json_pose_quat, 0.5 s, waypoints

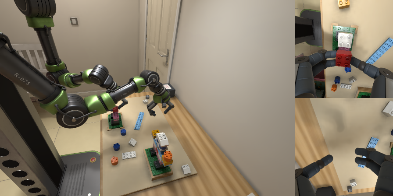R 627 -69 114, 0 0 -100, -100 5 0, 48, tips 0 -33 129, 12 32 131, -12 32 131. L 387 24 105, -5 0 -100, 100 7 -5, 25, tips 0 20 127, 12 -22 130, -12 -22 130. Base. Camera 409 -617 601, 21 81 -55, 97 -22 5
{"right": {"position": [0.627, -0.069, 0.114], "rotation": [0.000, 0.688, -0.726, -0.001], "gripper": 0.048, "thumb": [0.000, -0.033, 0.129], "index": [0.012, 0.032, 0.131], "middle": [-0.012, 0.032, 0.131]}, "left": {"position": [0.387, 0.024, 0.105], "rotation": [0.019, -0.683, -0.730, 0.014], "gripper": 0.025, "thumb": [0.000, 0.020, 0.127], "index": [0.012, -0.022, 0.130], "middle": [-0.012, -0.022, 0.130]}, "base": [0.000, 0.000, 0.000]}

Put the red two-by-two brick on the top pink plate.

{"right": {"thumb": [0.000, -0.033, 0.130]}, "left": {"position": [0.384, 0.025, 0.092], "rotation": [0.019, -0.686, -0.727, 0.017], "gripper": 0.010, "thumb": [0.000, 0.002, 0.117], "index": [0.012, -0.004, 0.121], "middle": [-0.012, -0.004, 0.121]}}
